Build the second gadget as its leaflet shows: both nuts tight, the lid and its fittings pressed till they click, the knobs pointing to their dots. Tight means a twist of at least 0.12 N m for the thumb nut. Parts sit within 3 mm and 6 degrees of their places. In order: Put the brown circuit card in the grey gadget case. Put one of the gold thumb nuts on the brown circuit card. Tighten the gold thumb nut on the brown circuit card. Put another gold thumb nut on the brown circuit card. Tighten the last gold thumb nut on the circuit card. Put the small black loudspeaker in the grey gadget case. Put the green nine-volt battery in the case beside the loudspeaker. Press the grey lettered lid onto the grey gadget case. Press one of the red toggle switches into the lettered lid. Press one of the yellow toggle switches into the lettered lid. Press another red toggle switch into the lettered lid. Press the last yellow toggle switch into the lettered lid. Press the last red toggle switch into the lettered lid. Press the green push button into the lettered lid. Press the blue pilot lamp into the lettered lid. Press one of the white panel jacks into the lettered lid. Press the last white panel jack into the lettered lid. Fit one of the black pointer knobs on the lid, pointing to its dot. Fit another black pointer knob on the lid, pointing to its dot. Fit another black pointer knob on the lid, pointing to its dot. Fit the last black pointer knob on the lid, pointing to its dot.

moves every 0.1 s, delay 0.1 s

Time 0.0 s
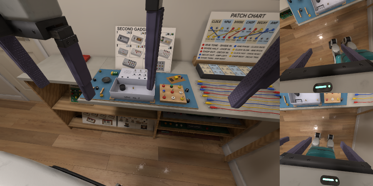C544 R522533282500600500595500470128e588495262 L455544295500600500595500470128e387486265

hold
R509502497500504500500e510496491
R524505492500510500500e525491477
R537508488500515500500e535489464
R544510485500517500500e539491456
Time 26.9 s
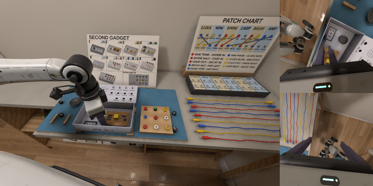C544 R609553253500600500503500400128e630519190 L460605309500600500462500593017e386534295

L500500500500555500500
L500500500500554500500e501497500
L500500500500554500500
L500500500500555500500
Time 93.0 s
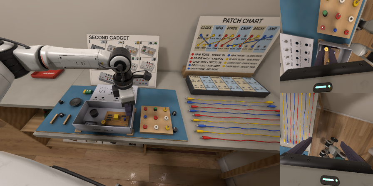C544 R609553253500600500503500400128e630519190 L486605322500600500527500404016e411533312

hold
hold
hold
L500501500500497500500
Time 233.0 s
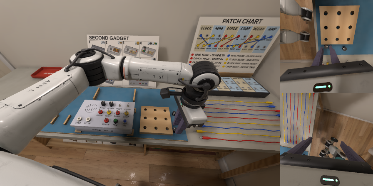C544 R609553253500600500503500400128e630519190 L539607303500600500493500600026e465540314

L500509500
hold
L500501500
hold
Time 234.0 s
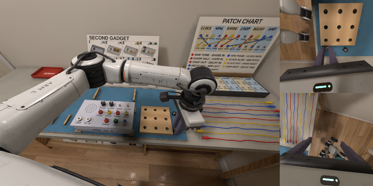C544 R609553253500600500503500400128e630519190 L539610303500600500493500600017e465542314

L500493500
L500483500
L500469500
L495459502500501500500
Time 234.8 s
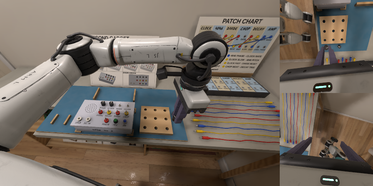C544 R609553253500600500503500400128e630520190 L532587306501600500498500600017e455530317

L453494517500511501500
L452499517500511501500
L452500518499510501500
L452500518499510501500
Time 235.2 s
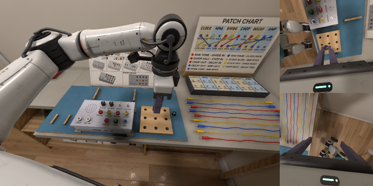C544 R609553253500600500503500400128e630520190 L511584313501600501514499599017e434531318

L452501518500511501500
L452500518500511501500
L452500518500510500500
L458505515500509500500
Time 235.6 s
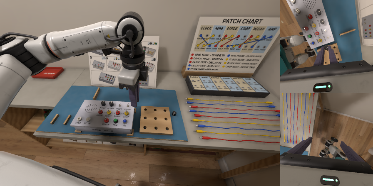C544 R609553253500600500503500400128e630520190 L490584321500600500530500595017e414533313

L469515511500507501500
L482517507500504501500
L493511503
L499505501
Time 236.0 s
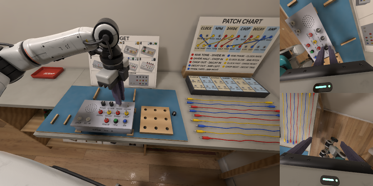C544 R609553253500600500503500400128e630520190 L478589325500600500539500592017e406536310

hold
hold
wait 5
L500503499
L501507499
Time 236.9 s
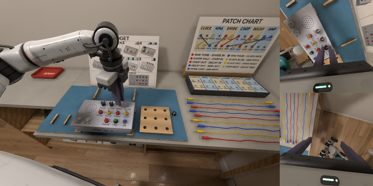C544 R609553253500600500503500400128e630519190 L478590325500600500539500592017e406537310

L501508500
L501506500
L500506500
L499506500
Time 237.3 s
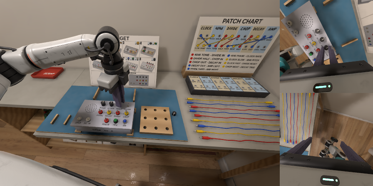C544 R609553253500600500503500400128e630519190 L478593325500600500539500592017e406538310

L500507500
L500507500
L500506500
hold
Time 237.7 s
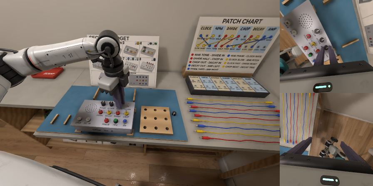C544 R609553253500600500503500400128e630520190 L478595326500600500539500592017e405539310

hold
L500502500e500497500
L500499500
L500498500500499500500
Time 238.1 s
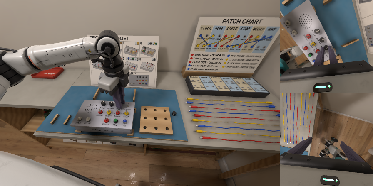C544 R609553253500600500503500400128e630520190 L478595325500600500539500592017e405538310

hold
hold
L500498500500500500514
L500498500500500500508
hold
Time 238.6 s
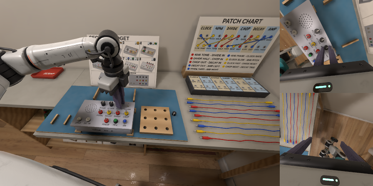C544 R609553253500600500503500400128e630519190 L478595325500600500538500592029e405538310

hold
hold
hold
L500499500
L500496500
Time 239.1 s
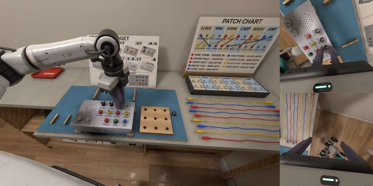C544 R609553253500600500503500400128e630520190 L478594325500600500538500592025e405538310

L502491500
L509481499500498500500
L518475499500495500500
L533483499500492500500
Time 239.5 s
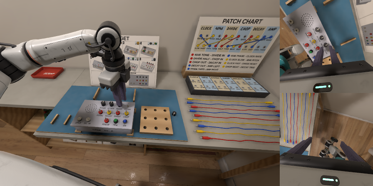C544 R609553253500600500503500400128e630520190 L481588325500600500536500593025e407536311

L544494499500490500500
L549499499500489500500
L550500499500488500500
L550500498500488500500
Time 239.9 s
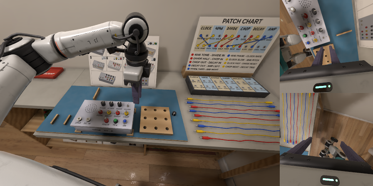C544 R609553253500600500503500400128e630519190 L503585325500600500519501598025e430532317

L550501498501488500500
L550501499501489499500
L550501499501489499500
L547505499501489499500
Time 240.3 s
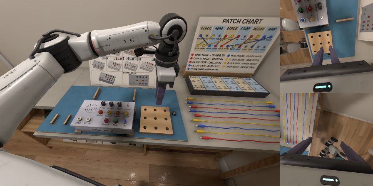C544 R609553253500600500503500400128e630519190 L522585324499600500503500600025e446531318

L543512499500490499500
L534522499500492499500
L524529500501494499500
L513532501501497499500
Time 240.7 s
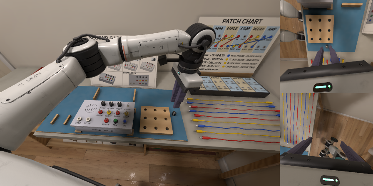C544 R609553253500600500503500400128e630519190 L540594323499600500488500599025e467534314

L506531501
L502521500
L501509500
hold
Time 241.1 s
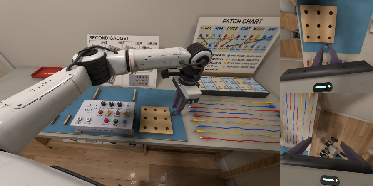C544 R609553253500600500503500400128e630520190 L542603323500600500488500599025e468539314

L499501501500499500500
hold
L500500500
hold
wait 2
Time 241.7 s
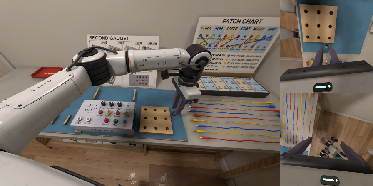C544 R609553253500600500503500400128e630520190 L542603323500600500487500599025e468539314

L500510501
L501518501
L501517501
L500510500
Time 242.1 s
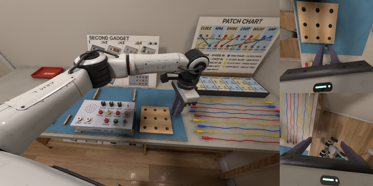C544 R609553253500600500503500400128e630520190 L542608324500600500487500599025e468541313

L500504500
hold
L500501500
hold
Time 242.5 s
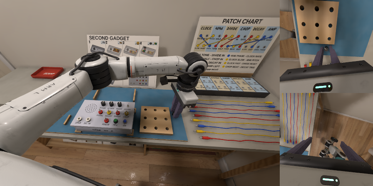C544 R609553253500600500503500400128e630520190 L542610324500600500487500599025e468542313

hold
hold
L500500500500500500474
hold
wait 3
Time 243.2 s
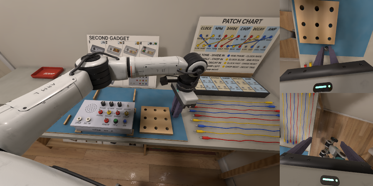C544 R609553253500600500503500400128e630520190 L542610324500600500487500599018e468542313

hold
L500497500
L500492500
L500483500
L500471500500501500500
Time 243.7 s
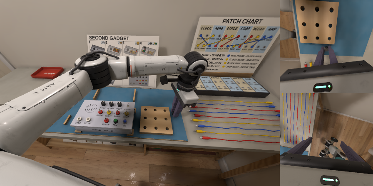C544 R609553253500600500503500400128e630520190 L542608324500600500487500599018e468540313

L496461500500506500500
L489457500500515500500
L480462501500525500500
L473473501500534500500
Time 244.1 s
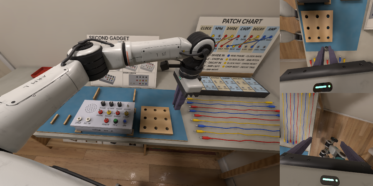C544 R609553253500600500503500400128e630520190 L539591324500600501503499600018e463532315

L470484501499539501500
L469491501499541501500
L469496501500541501500
L469500501500541500500
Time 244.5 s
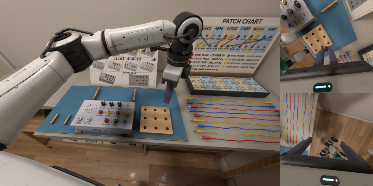C544 R609553253500600500503500400128e630520190 L527584324500600500552499585018e453530317

L468501501499541501500
L469500501499541501500
L469500501500541501500
L469500501500541501500
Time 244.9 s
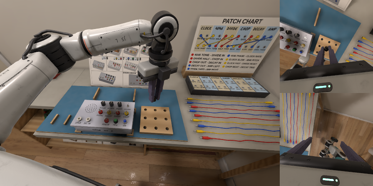C544 R609553253500600500503500400128e630520190 L513584325501600500592500538018e440532318

L469500501500541500500
L469500501500541500500
L469500501500541501500e468491493
L469500501500541501500e470490492
